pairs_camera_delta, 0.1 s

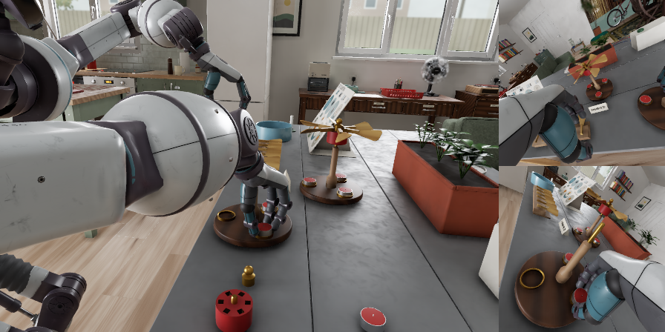R 32 129 713, -2 94 34, 73 -22 64, 30, tips 22 31 153, 34 82 154, 9 82 153. L -69 -161 950, -3 94 34, -98 4 -20, 52, tips 21 -21 153, 34 -94 155, 9 -94 155. Base. Camera 406, 3 -94 -34

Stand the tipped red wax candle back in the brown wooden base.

R: position x=-1 y=+2 z=+1 rotation rx=-0.1 ry=-0.1 rz=+0.2 grip=-15 thumb thumb_x=+0 thumb_y=+3 thumb_z=+0 index index_x=+0 index_y=-2 index_z=+0 middle middle_x=+0 middle_y=-1 middle_z=+0 | L: position x=+0 y=+0 z=+0 thumb thumb_x=+0 thumb_y=+0 thumb_z=+0 middle middle_x=+0 middle_y=+0 middle_z=+0 | base forward=+0 left=+0 turn_left=+0.0
